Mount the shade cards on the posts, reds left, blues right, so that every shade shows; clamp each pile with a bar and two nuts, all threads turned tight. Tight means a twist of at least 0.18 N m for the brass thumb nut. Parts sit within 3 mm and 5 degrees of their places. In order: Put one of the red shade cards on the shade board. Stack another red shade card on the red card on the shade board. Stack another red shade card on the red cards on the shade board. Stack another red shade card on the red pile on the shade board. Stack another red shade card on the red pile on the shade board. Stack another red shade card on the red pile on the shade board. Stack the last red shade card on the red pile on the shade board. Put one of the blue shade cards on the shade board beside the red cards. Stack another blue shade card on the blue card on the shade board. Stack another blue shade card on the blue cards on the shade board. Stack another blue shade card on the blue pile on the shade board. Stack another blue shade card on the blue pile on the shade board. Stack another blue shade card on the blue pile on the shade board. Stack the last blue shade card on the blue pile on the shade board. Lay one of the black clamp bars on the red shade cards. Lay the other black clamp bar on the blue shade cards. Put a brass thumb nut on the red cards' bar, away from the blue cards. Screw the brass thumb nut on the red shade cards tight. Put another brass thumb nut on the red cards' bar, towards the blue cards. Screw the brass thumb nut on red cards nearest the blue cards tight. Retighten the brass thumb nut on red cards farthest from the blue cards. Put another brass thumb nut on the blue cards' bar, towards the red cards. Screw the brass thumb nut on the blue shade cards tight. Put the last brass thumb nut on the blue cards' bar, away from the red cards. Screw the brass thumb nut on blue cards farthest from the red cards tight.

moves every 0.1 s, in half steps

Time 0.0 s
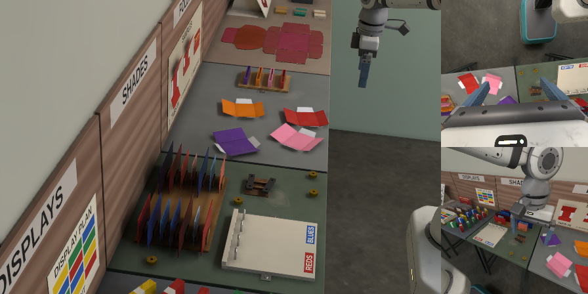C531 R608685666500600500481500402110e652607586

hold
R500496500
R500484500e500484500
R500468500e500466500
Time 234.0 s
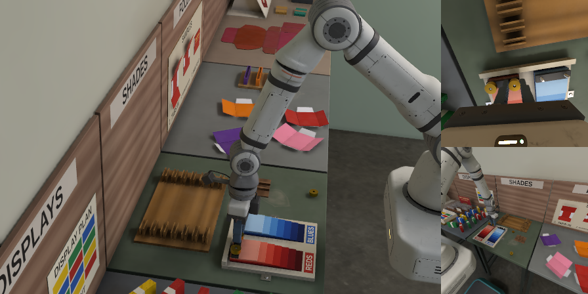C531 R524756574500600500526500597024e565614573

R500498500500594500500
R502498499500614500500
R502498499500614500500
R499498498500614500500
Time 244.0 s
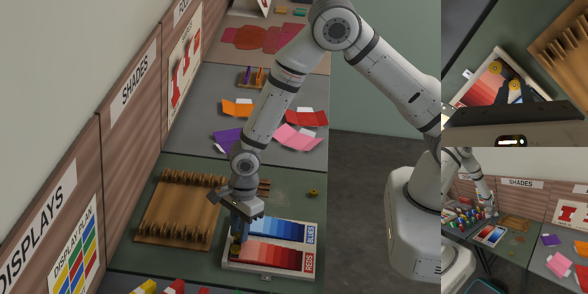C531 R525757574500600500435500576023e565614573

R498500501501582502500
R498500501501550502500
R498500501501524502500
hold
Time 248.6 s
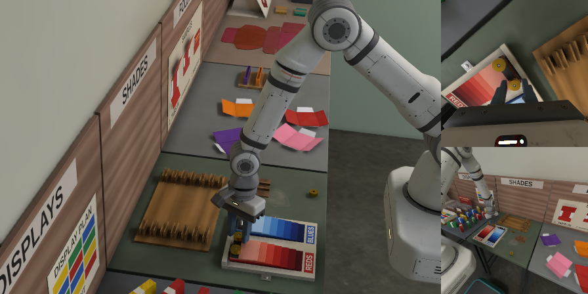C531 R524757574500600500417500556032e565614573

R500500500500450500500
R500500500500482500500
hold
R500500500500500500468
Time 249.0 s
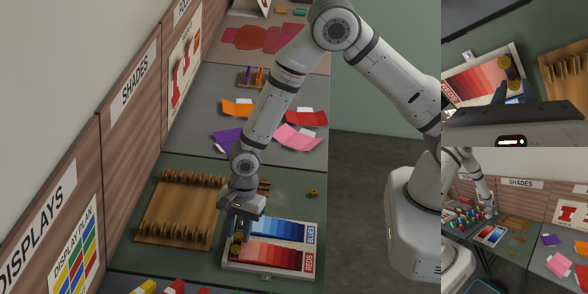C531 R524757574500600500410500543032e565614573

hold
hold
hold
R500498500500508500500
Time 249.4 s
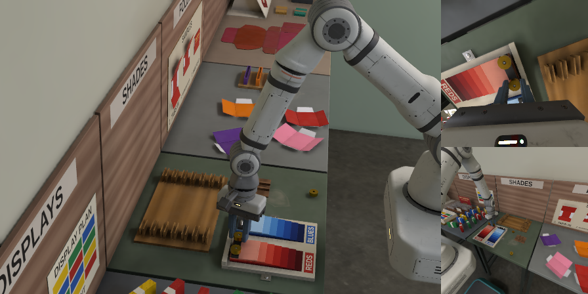C531 R525757573500600500410500543024e565614573

R500498500500546500500
R500498500500588500500
R500498500500608500500
R501498502501610502500
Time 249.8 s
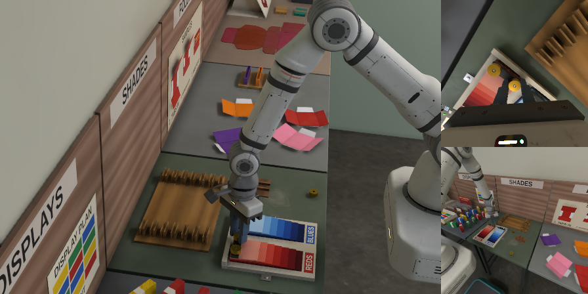C531 R524757573500600500441500581025e565614573

R501500502501586502500
R500500500500554500500
R500500500500528500500
hold
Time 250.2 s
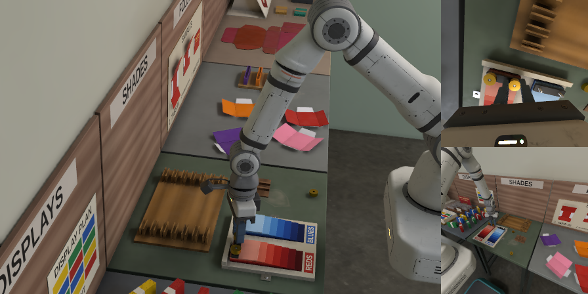C531 R524757574500600500482500598024e565614573

hold
hold
R502500499500500500511
hold
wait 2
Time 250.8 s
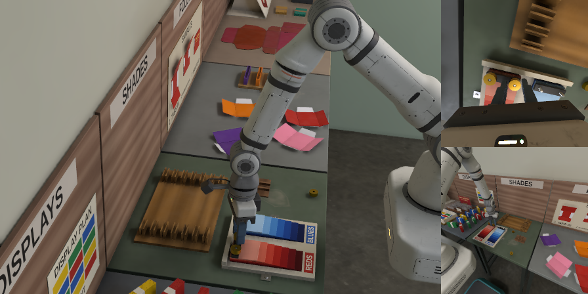C531 R525757574500600500482500598030e565614573

hold
hold
R498496501500496500500
R500490500500492500500
R499482498500484500500
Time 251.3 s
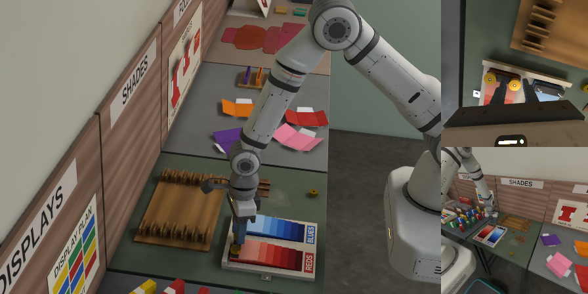C531 R524756574500600500480500598034e565613573

R500476493500472500500
R499478487500464500500
R497486479500462500500
R495494473500462500500
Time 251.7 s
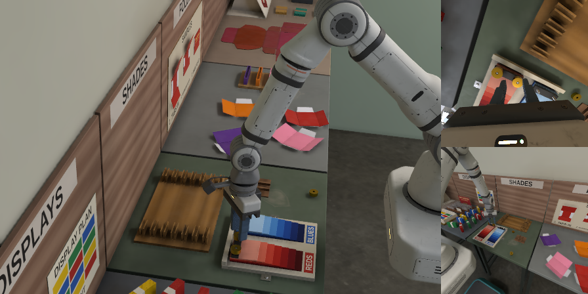C531 R524752571499600500457500590034e567611571

R496498470500460500500
R495500468500460500500
R496500470500460500500
R497504472500460500500
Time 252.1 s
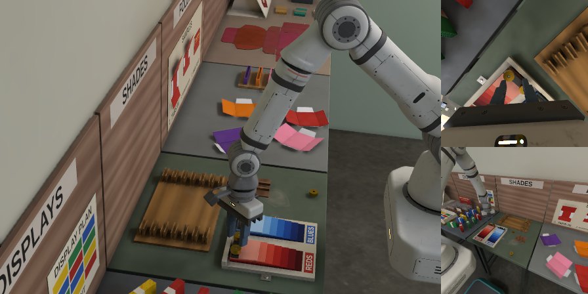C531 R523752564499600500432499574034e567611567

R498508478500462500500
R498514485500462500500
R498518492500464500500
R499520498500470500500
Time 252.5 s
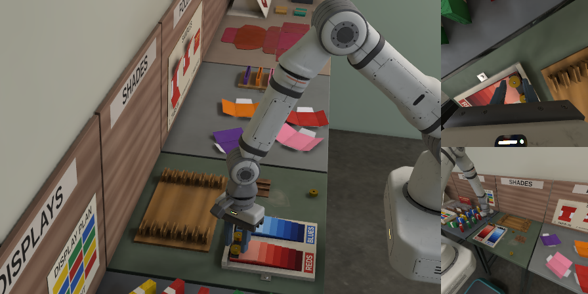C531 R523755561499600500415499552034e566613565

R500516500500478500500
R500508500500488500500
hold
hold
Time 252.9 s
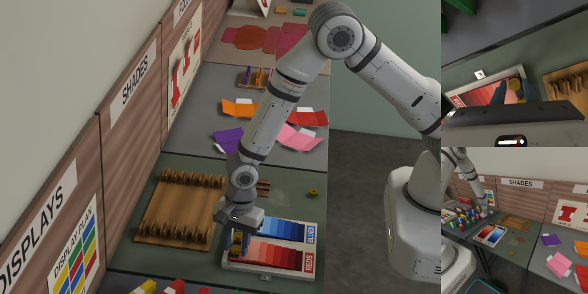C531 R522757561499600501410499543034e564615565

R501500502500500500466
hold
hold
hold
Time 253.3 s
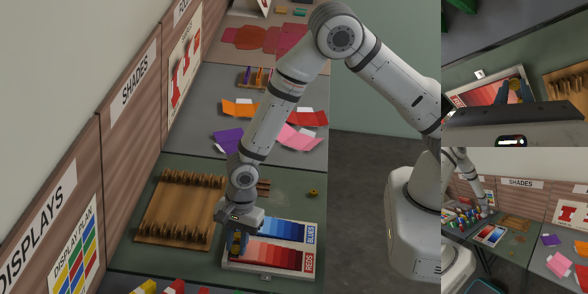C531 R523757561500600500409499542024e564615565

hold
hold
R500500500500508500500
R500500500498546501500
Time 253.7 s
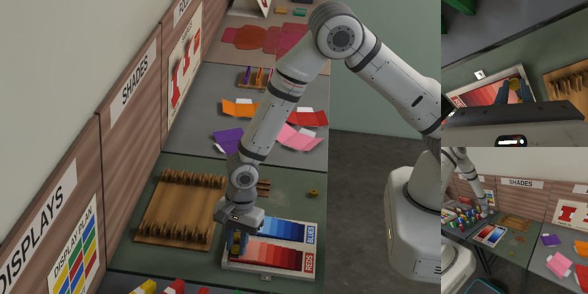C531 R523757561500600500410499544023e564615565

R500500500498588501500
R500500500498610501500
R500500500498608501500
R500500500498582501500
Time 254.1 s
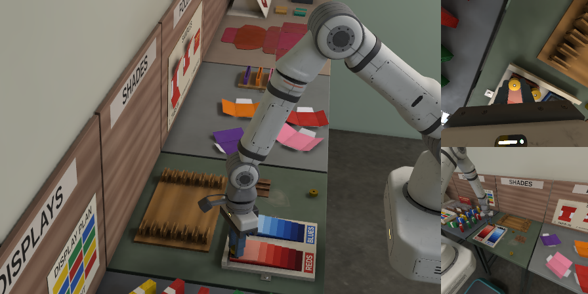C531 R523757561500600500458500591024e564615565

R498500501497552499500
R498500501497528499500
hold
hold
R500500500500504500510
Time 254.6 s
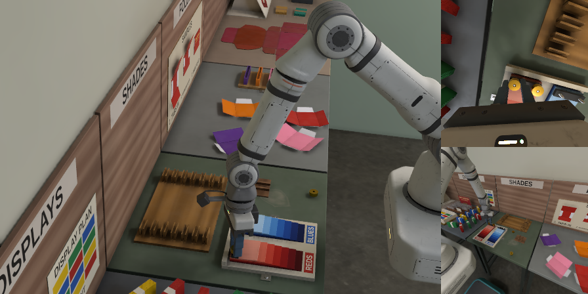C531 R523757561500600499480501598025e564615565

hold
hold
hold
R501498502
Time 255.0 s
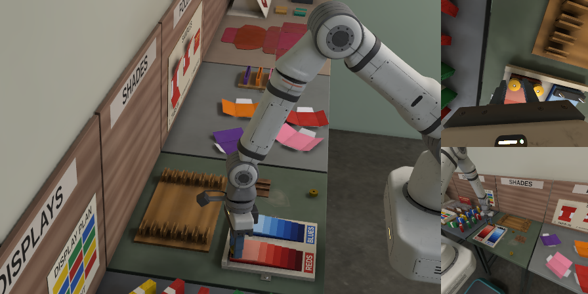C531 R523757561500600499481501598035e564615565

R502488503500498500500
R506480506501496502505
R516474519503488501500
R525474534502478499500
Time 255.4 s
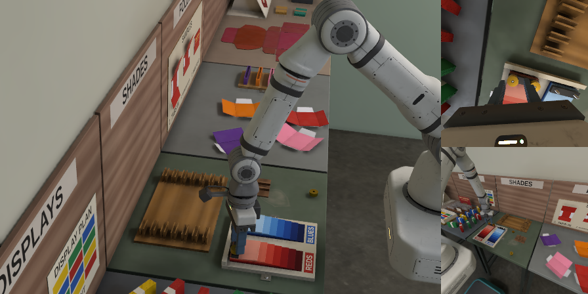C531 R524753563499600500477500597040e567612566

R538480552500470500500
R549486566500466500500
R560490576500466500500
R563494581500466500500
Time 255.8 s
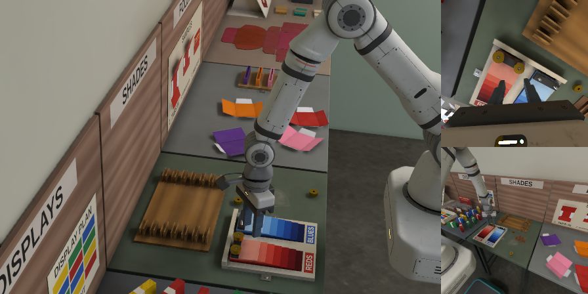C531 R534750576499600500455500589040e572606575

R564496583500468500500
R564498583502470499500
R564500583502472499500
R564502583502472499500
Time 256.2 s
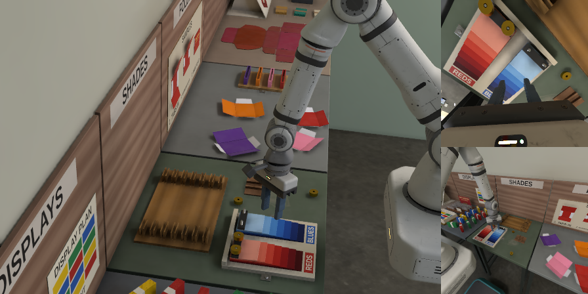C531 R547750593499600500436500577040e577603587

R562502584500472500500
R562504584500472500500
R564506583502472499500
R564508583502470499500
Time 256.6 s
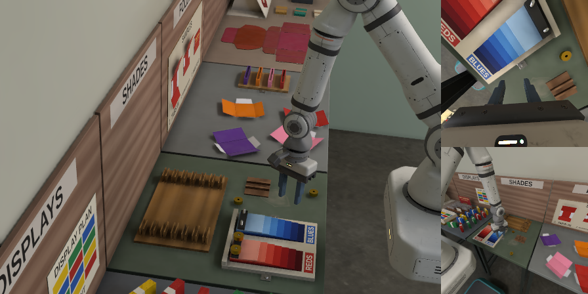C531 R561751611499600500422499563040e583602601

R563512581500470500500
R560514581500468500500
R554518575502466499500
R548522564502464499500
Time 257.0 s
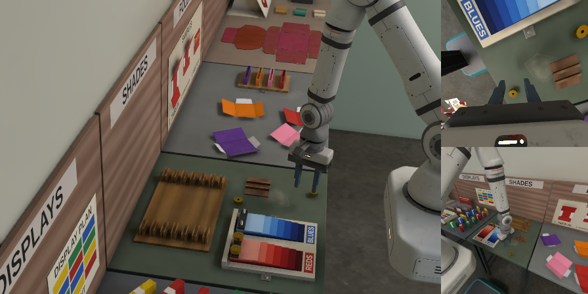C531 R574754628499600500410499543040e590604616

R539528549502464499500
R527528537500466500500
R516522523499474498500
R510512513500484500500
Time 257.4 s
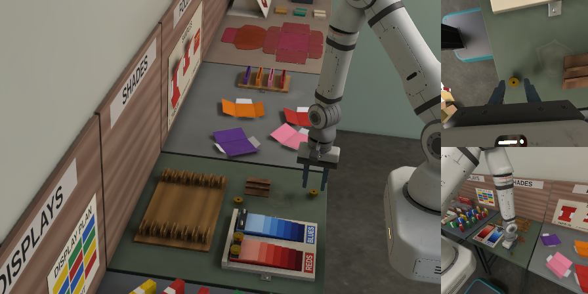C531 R580759637500600499402500521040e592609625

R505506504
hold
hold
hold
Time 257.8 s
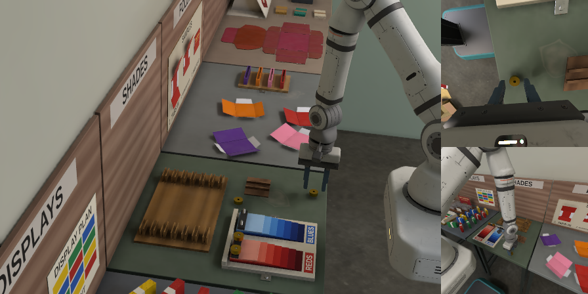C531 R580760637500600500402500518040e592610626

R501510502
R499522503
R499526503
R500522500
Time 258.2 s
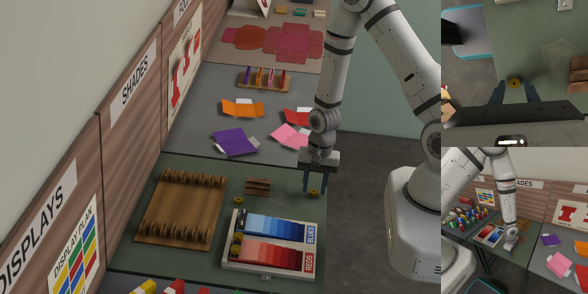C531 R580764638500600500402500518040e590613628

R502514499
hold
hold
R500498500500500500460
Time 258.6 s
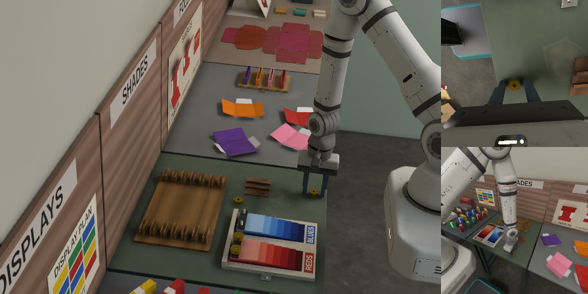C531 R580765638500600500402500518040e589614629

hold
hold
hold
hold
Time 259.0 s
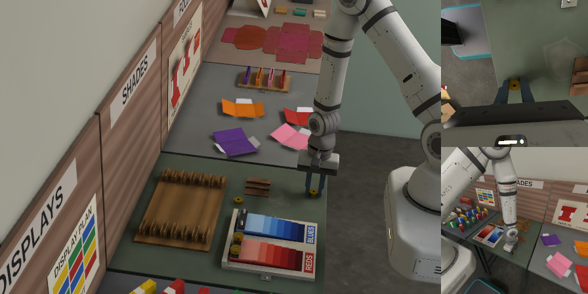C531 R580765638500600500402500518023e589614629

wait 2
R499492498500498500500
R494486494500494500500
R484476484500488500500
R472472473500480500500
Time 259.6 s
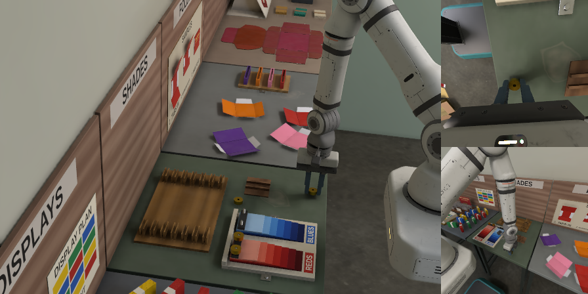C531 R579763636500600500401500514023e589612626

R455470460500472500500
R442474446500468500500
R431476439500466500500
R428478434500468500500
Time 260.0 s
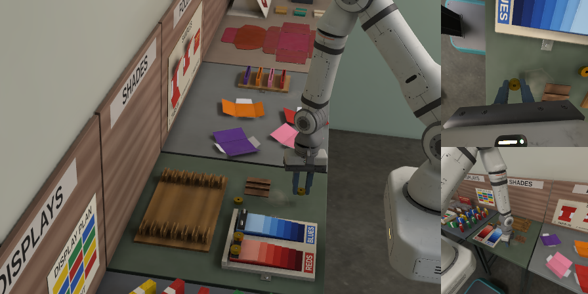C531 R567757626500600500400500491023e584607614

R427478432500470500500
R426482430500472500500
R426484430498472501500
R426486430498472501500
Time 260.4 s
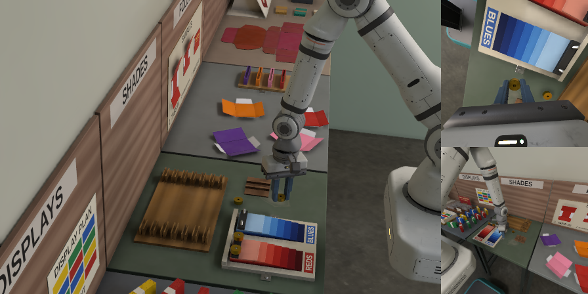C531 R551753611500600500405500470023e578606600

R427486432498470501500
R425490433500470500500
R430494437500468500500
R437496442500466500500
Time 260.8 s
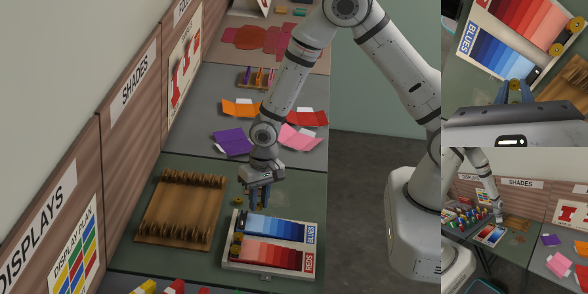C531 R536751597500600501414501449023e573607588

R451500453498466501500
R463504466498468501500
R477506481498476501500
R488504491500478500500
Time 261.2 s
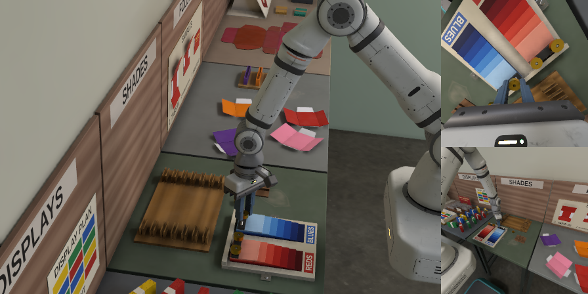C531 R527751589500600500427500431023e569610583

R495500496500450500500
R501500497500414500500
R502500499500396500500
R501500502500392500500
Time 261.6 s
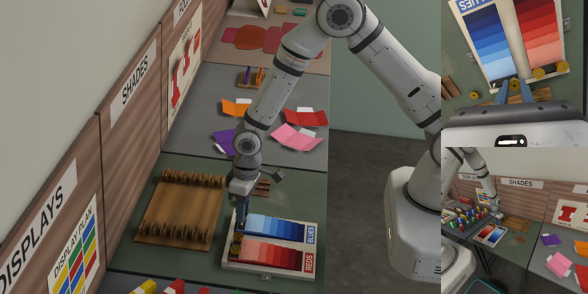C531 R527752588500600500463500407023e569610582

R501500502500392500500
R500498500500392500500
R500498500500392500500
R500500500500392500500
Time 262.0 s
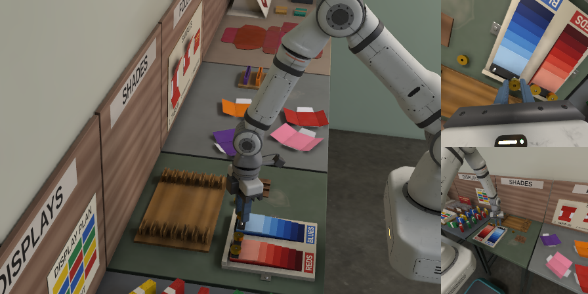C531 R527752588500600500549500413023e569610582

R500500500500392500500
R500500500500392500500
R502498499500392500500
R503498501500392500500
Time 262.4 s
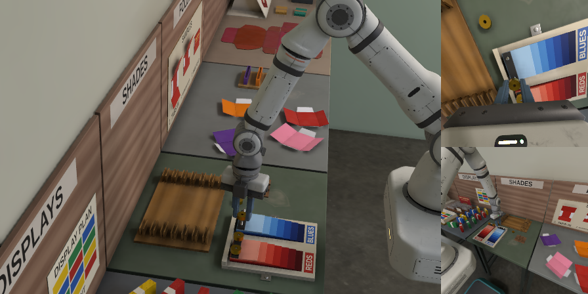C531 R527752588500600500596500474023e569610582

R500500500500392500500
R500500500500392500500
R500500500500392500500
R500498500500392500500
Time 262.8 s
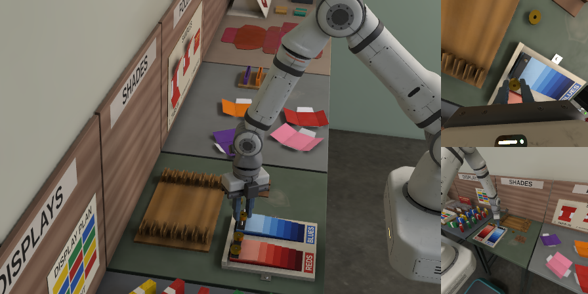C531 R527752588500600500587500550023e569610582

R500498500500392500500
R500500500500400500500
R500500500499436498500
hold
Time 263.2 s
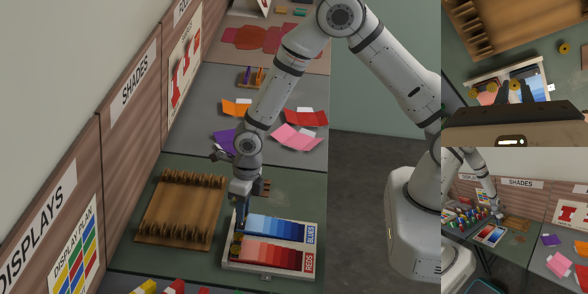C531 R527752588500600500537500593023e569610582

R500500500500496500500
hold
hold
R501502502
